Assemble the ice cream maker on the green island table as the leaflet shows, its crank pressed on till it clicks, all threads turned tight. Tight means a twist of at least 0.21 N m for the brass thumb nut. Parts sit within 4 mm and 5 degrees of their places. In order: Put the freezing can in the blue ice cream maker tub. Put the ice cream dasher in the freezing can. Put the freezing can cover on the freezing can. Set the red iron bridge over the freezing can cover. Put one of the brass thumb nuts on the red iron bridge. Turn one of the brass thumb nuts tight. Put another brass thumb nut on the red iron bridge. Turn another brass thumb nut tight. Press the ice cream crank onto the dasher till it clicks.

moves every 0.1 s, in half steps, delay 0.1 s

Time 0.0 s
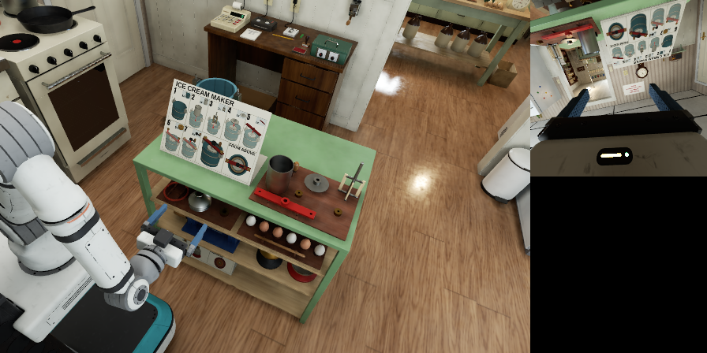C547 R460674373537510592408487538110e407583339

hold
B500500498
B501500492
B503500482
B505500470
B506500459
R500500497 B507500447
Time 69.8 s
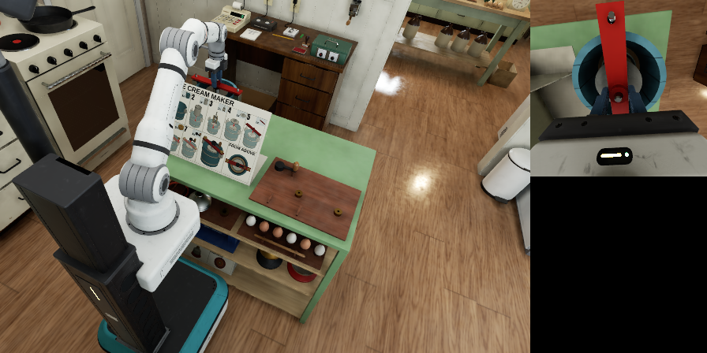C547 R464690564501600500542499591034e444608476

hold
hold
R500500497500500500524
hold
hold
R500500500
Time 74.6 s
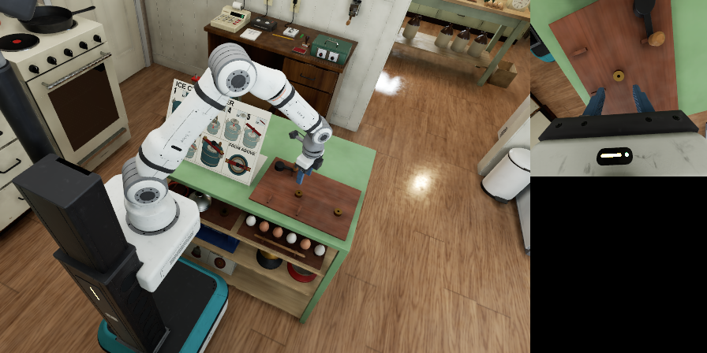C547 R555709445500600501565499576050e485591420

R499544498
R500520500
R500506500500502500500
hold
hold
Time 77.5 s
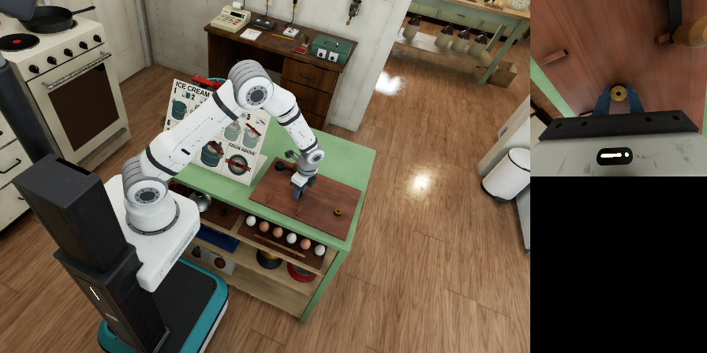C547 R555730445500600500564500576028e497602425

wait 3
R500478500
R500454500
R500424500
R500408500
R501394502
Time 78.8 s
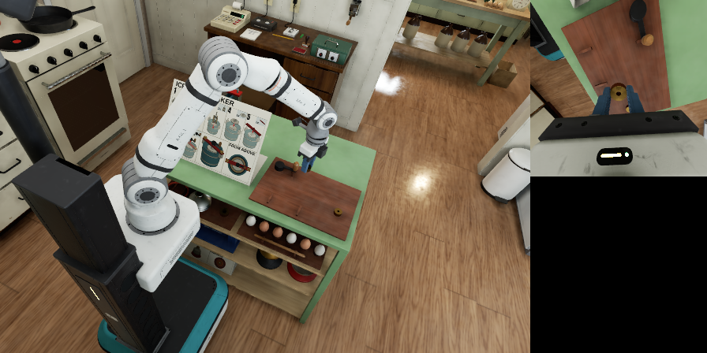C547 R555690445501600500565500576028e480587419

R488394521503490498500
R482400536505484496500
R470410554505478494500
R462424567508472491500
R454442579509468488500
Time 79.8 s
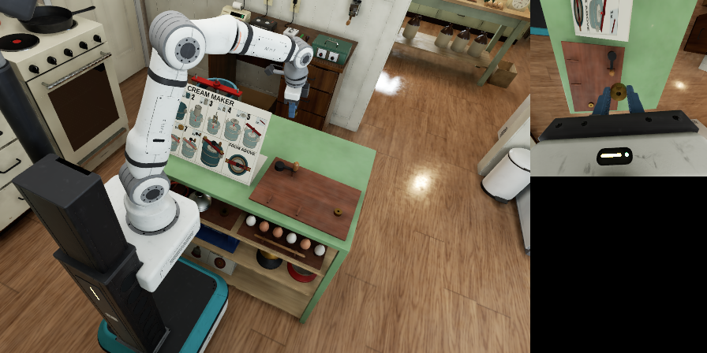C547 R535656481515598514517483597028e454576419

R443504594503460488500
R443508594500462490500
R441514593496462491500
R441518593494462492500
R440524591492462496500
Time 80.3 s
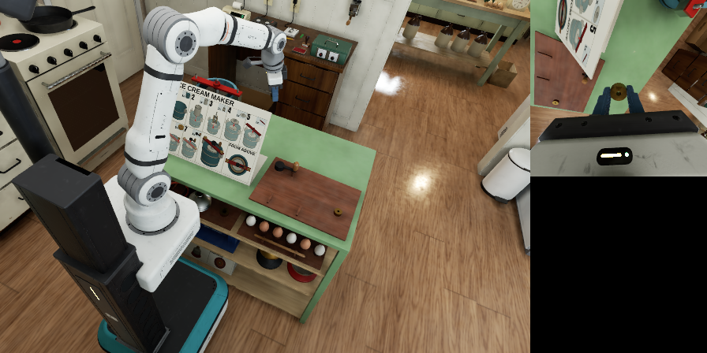C547 R520659506518597518481486597028e452577428

R441528588489462498500
R442534587488462501500
R443536584488462504500
R441540583486462505500
R443542584485462506500
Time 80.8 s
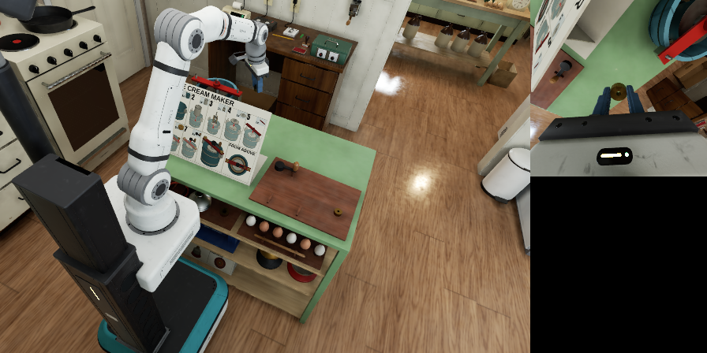C547 R506666526512598513452495588028e453583441

R443542584486462508500
R443540581489464508500
R446538575490466507500
R452534567490470507500
R467524549493478508500
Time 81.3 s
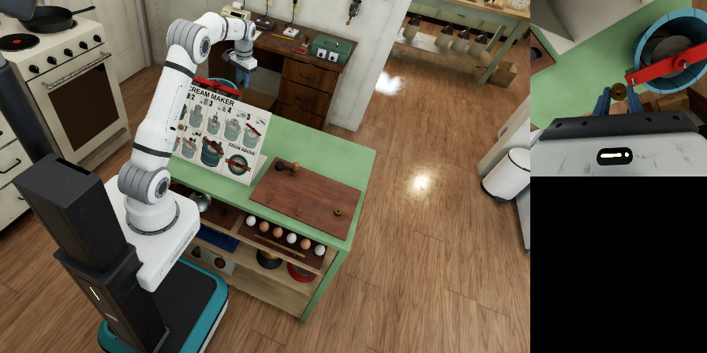C547 R491678549503600502425501566028e454599465

R480516530496486505500
R489506513
hold
hold
hold
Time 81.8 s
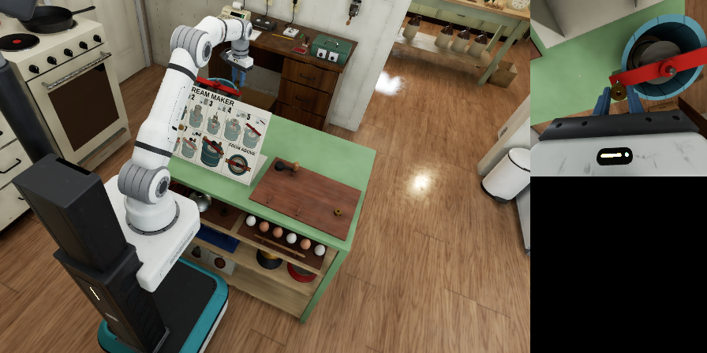C547 R488680553501600500421500561028e454603469

R500498500
hold
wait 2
R500512500
R497524500
R497526500
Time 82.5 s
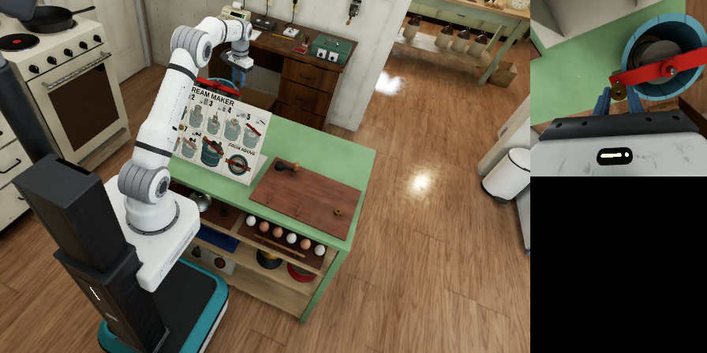C547 R488682553501600500421500561028e455604469

R500520500
R502516499
R500518500
R498518501
R499516498
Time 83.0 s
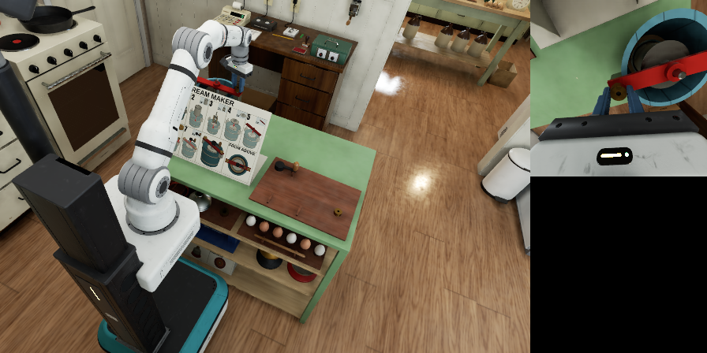C547 R488688553501600500421500561028e455605470

R500510500
hold
hold
R498506501500542500500
R498506501500586500500
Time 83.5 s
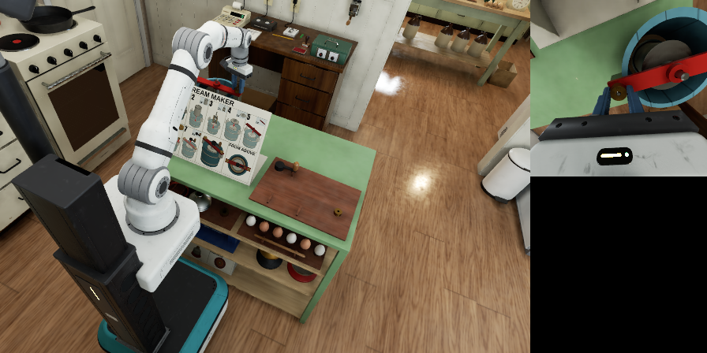C547 R488688553501600501422500563028e455605471

R498506501500608500500
R498506501500610500500
R498506501500610500500
R498504501500610500500
R500504500500612500500
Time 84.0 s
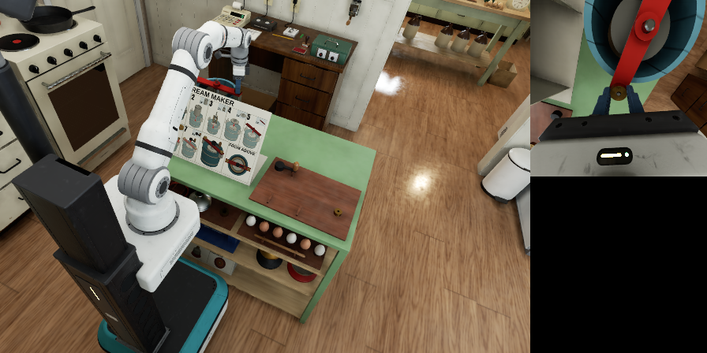C547 R488688554501600500506500600028e455605471

R500504500500612500500
R500504500500610500500
R500504500500610500500
R500504500500610500500
R500504500500610500500
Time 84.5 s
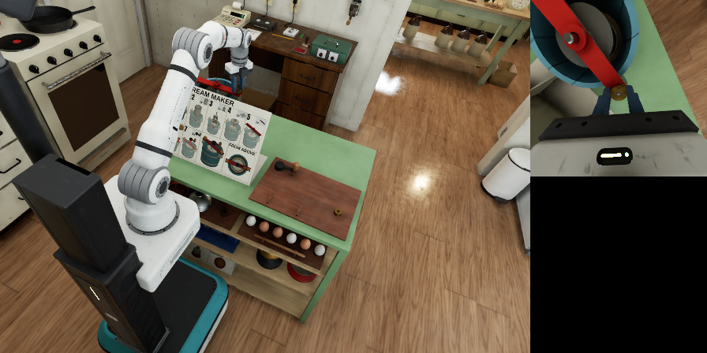C547 R488688554501600500587499550028e455605471

R500504500500610500500
R500504500500612500500
R500504500500612500500
R500504500500610500500
R499504498500610500500
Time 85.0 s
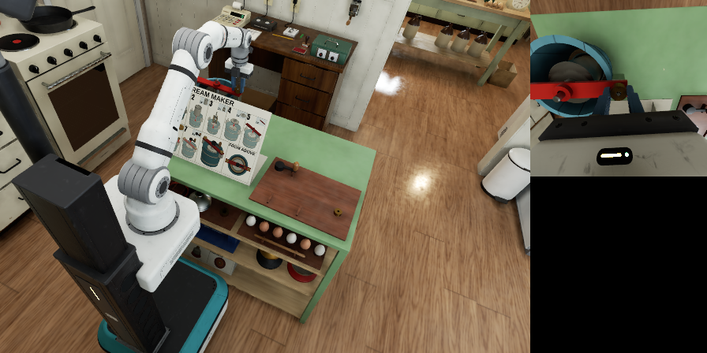C547 R488688554501600500584499446028e455605471

R499504498500610500500
R499504498500610500500
R499504498500610500500
R499504498500612500500
R499504498500612500500
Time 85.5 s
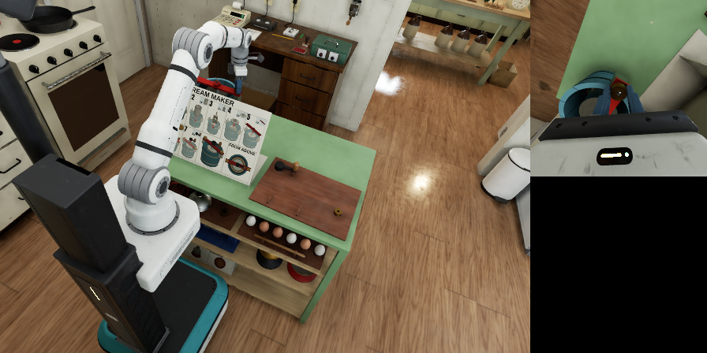C547 R488688554501600500512500401028e455605471

R499504498500610500500
R499504498500610500500
R497504500500610500500
R497504500500610500500
R497504500500610500500
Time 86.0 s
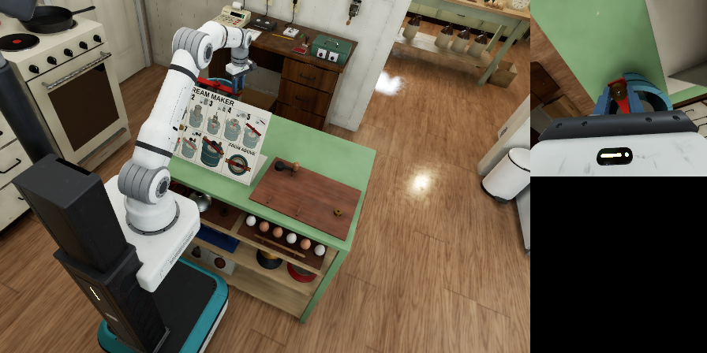C547 R488688553501600500418501443028e455605471

R497504500500608500500
R497504500500590500500
R497504500500566500510
R497504500500540500500
R497504500500522500500
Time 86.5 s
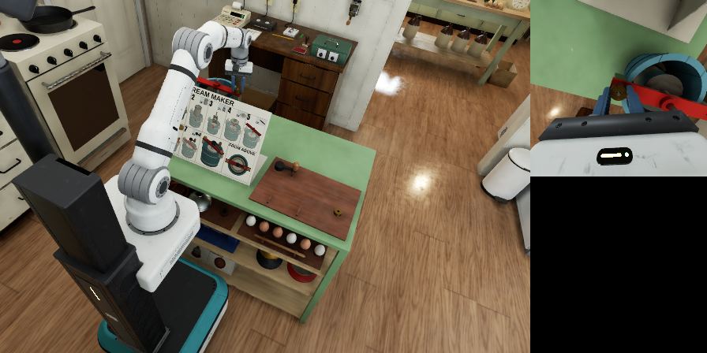C547 R488688553501600500400501507030e455605471

R500500500
hold
hold
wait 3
R500500500500456500500
R500500500500412500500
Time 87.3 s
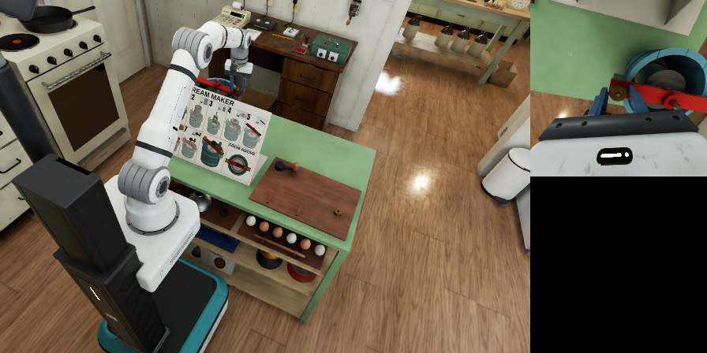C547 R488689553501600500401501510038e455605471

R500500500500392500500
R502500499500390500500
R502498499500390500500
R500498500500390500500
R500498500500390500500
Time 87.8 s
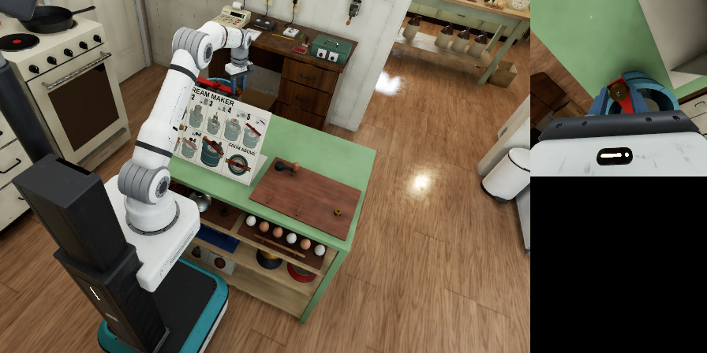C547 R488689553501600500428501430038e455605471

R500500500500390500500
R502500499500390500500
R500500500500390500500
R500498500500392500500
R500500500500392500500
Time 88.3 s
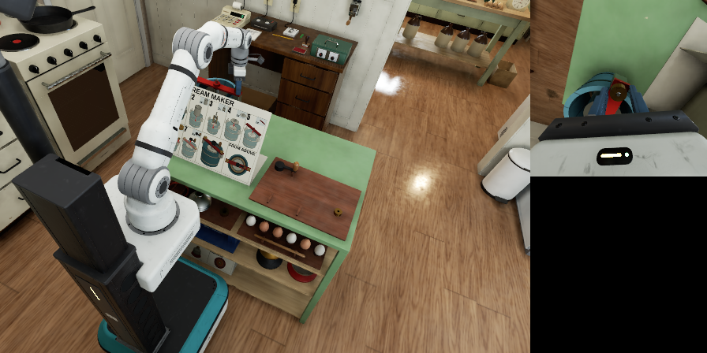C547 R488689554501600501529500404038e455605470

R499500498500390500500
R499500498500390500500
R500498500500390500500
R500500500500390500500
R500500500500390500500
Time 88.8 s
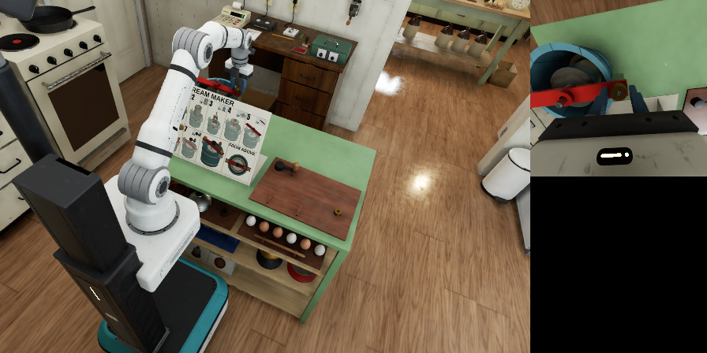C547 R488688554500600501596500472038e455605470

R500500500500390500500
R500498500500390500500
R500500500502390499500
R499500498502390499500
R499498498499390498500
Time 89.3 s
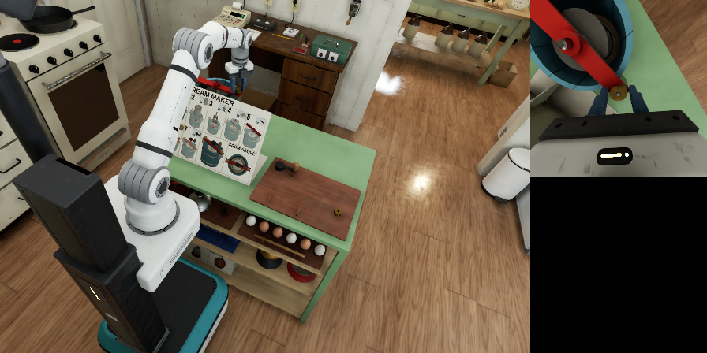C547 R488689554500600501582499557038e455605471

R500498500499390498500
R500500500500392500500
R502500499500392500500
R502500499500396500462
R500500500500426500500
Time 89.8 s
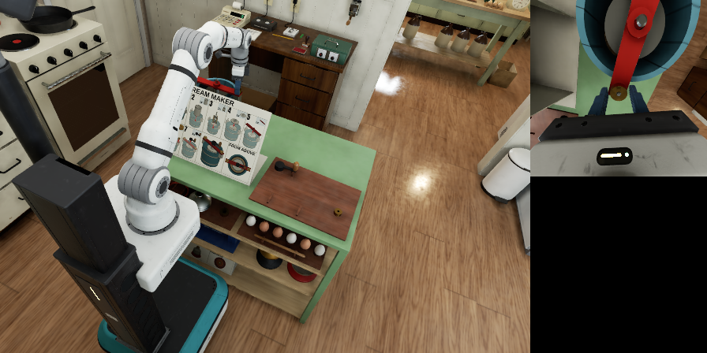C547 R488688553501600500488500599038e455605471

R500500500500460500500
hold
hold
hold
R499498498500508500500
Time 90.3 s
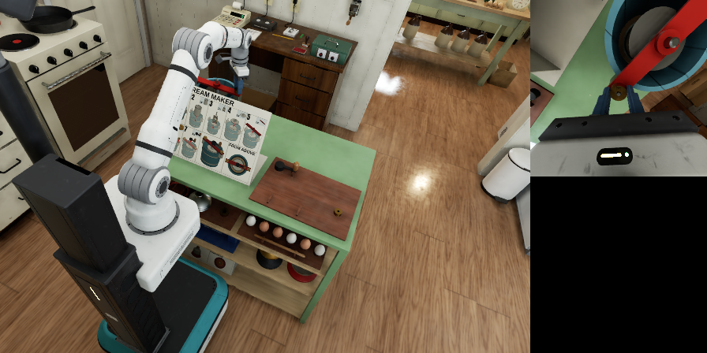C547 R488689554501600500462500592029e455605471

R499498498500546500500
R499498498500588500500
R499498498500610500500
R499498498500614500500
R500500500500616500500
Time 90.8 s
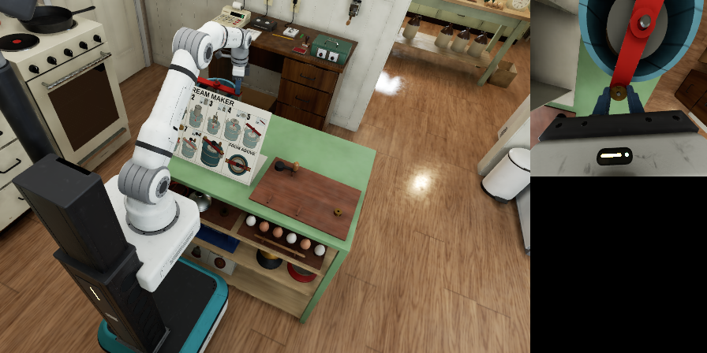C547 R488689553501600500513500599028e455605471

R500500500500616500500
R500498500500614500500
R500498500500614500500
R500498500500616500500
R500498500500616500500
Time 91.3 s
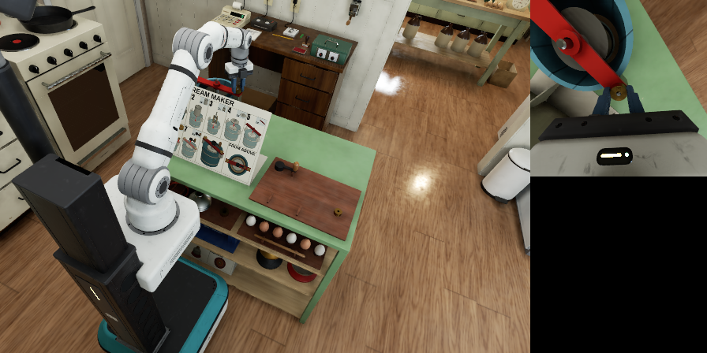C547 R488689553501600500596499529028e455605471

R500498500500616500500
R500498500500616500500
R500498500500616500500
R500498500500614500500
R500498500500614500500
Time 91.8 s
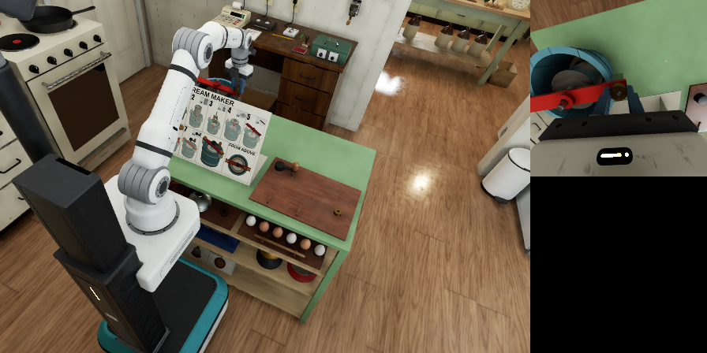C547 R488689553500600500573500432028e455605471

R502498499500616500500
R502500499500616500500
R502500499500616500500
R502500499500614500500
R502500499500614500500
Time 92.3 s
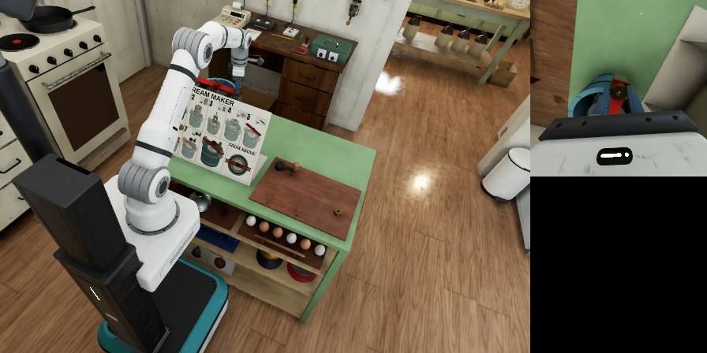C547 R488689554501600501478501402028e455605470

R502500499500616500500
R502500499500616500500
R502500499500616500500
R502498499500612500500
R502498499500590500500
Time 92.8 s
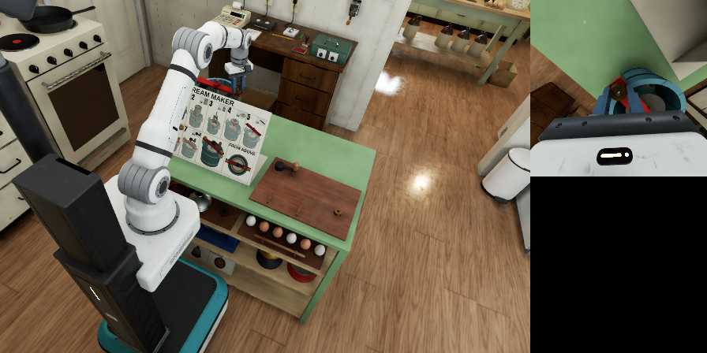C547 R488689554501600501405501470028e455605471

R500498497500566500510
R500498497500540500500
R500498497500520500500
hold
hold
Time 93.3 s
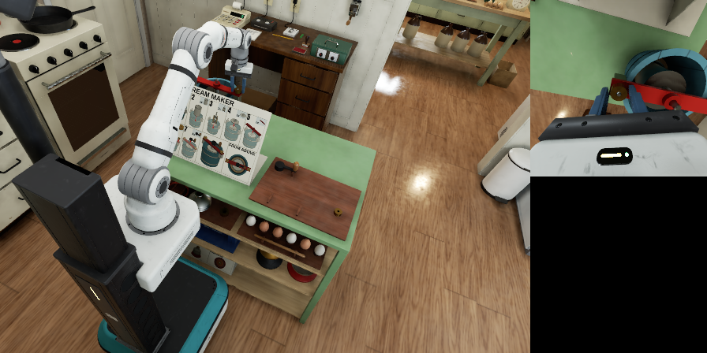C547 R488689553501600501401501512038e455605470

hold
hold
R500500500500456500500
R500500500500412500500
R500500500500392500500
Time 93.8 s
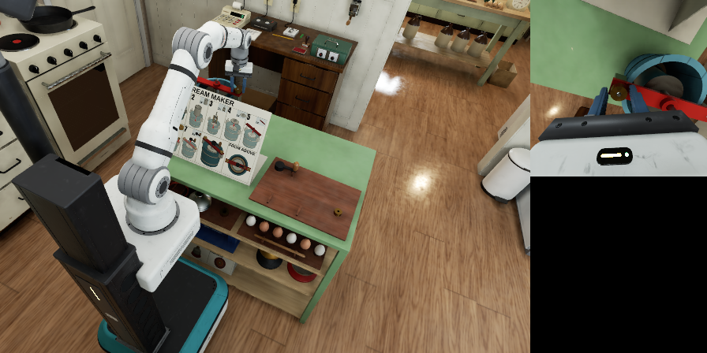C547 R488689553501600501400501492038e455605470

R500500500500390500500
R500500500500390500500
R500500500500390500500
R500498500500390500500
R500498500500390500500
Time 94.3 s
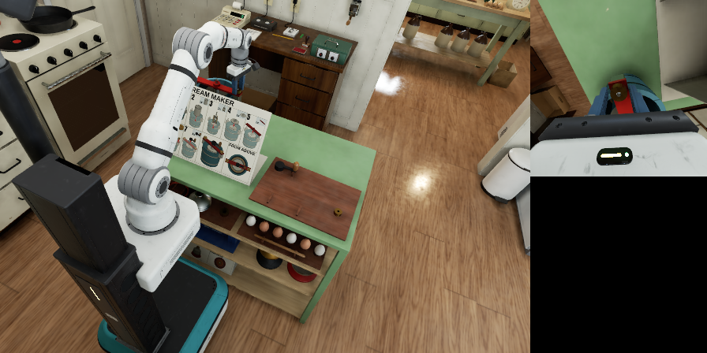C547 R488689553501600501452501412038e455605470

R499500498500392500500
R499500498500392500500
R500500500500390500500
R500498500499390498500
R500500500499390498500
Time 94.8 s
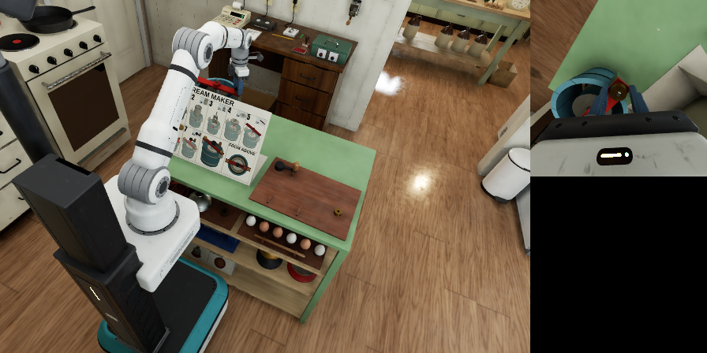C547 R488689553501600501555500417038e455605471

R500500500500390500500
R500500500500390500500
R500500500500390500500
R499498498500390500500
R499498498500390500500
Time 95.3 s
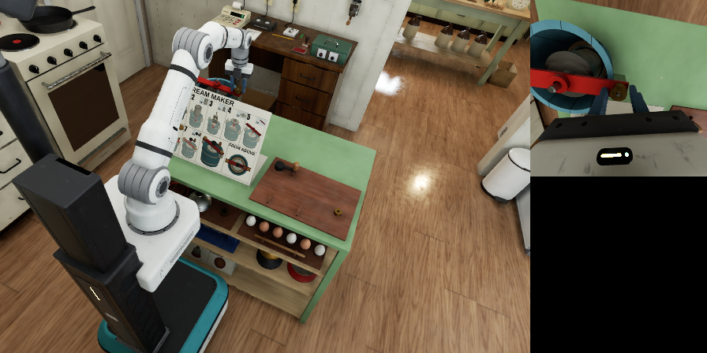C547 R488689554501600501600499491038e455605471

R500500500500390500500
R500500500500390500500
R500500500500390500500
R502498499500392500500
R500500500502392499500
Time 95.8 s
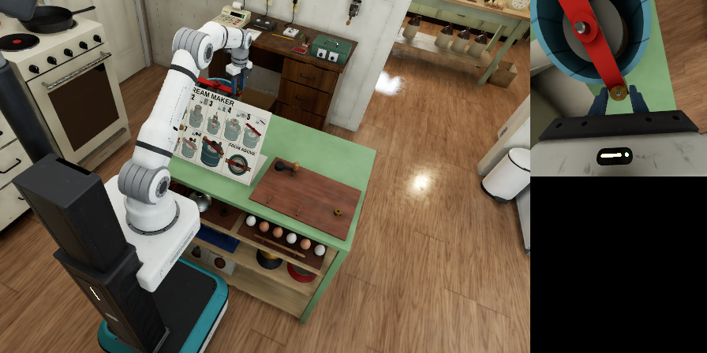C547 R488689553500600500561499579038e455605471

R500500500502390499500
R499498498500390500500
R499498498500396500461
R500500500500426500500
R500500500500460500500
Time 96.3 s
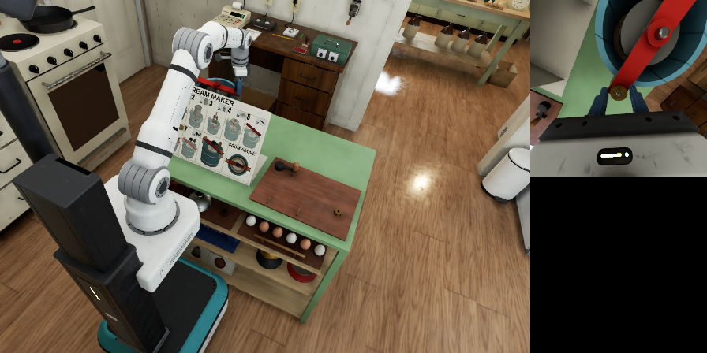C547 R488689553501600501472500596038e455605471

hold
hold
R500500500500500500500
R500500500500508500500
R500500500500546500500
